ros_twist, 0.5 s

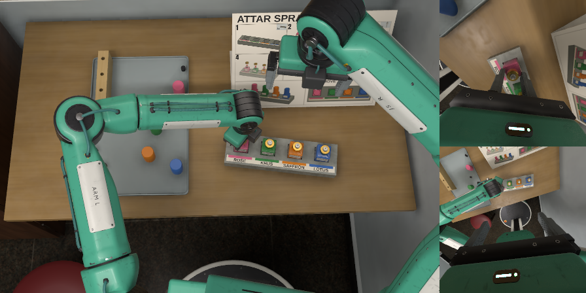R 490 -46 562, 0 1 -100, 0 -100 -1, 110. L 548 48 84, 0 0 -100, 85 -53 0, 35. Base. Camera 101 60 1344, 32 3 -95, 11 -99 0

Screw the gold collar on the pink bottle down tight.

right_twist: {linear: {x: 0.000, y: 0.000, z: 0.000}, angular: {x: 0.00, y: 0.00, z: 0.00}}
right_gripper: {position: 0.110}
left_twist: {linear: {x: 0.000, y: -0.001, z: 0.000}, angular: {x: -0.01, y: 0.01, z: 0.59}}
left_gripper: {position: 0.014}
cmd_vel: {linear: {x: 0.000, y: 0.000}, angular: {z: 0.000}}
